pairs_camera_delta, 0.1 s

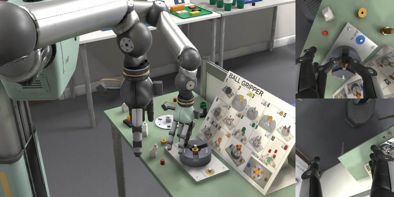R -19 80 935, 4 89 46, 5 -46 88, 126, tips 0 -75 145, 23 74 147, 0 74 147, -23 74 147. L 141 150 1447, 4 89 45, 56 -39 73, 6, tips 0 13 145, 23 -78 145, 0 -11 147, -23 -78 145. Base. Camera 897, -4 -89 -46

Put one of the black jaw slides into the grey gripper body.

R: position x=+0 y=+0 z=+0 index index_x=+0 index_y=+0 index_z=+0 | L: position x=+0 y=+3 z=+2 grip=-6 thumb thumb_x=+0 thumb_y=-14 thumb_z=-6 index index_x=+0 index_y=+0 index_z=+0 middle middle_x=+0 middle_y=+19 middle_z=-9 ring ring_x=+0 ring_y=+0 ring_z=+0 | base forward=+0 left=+0 turn_left=+0.0
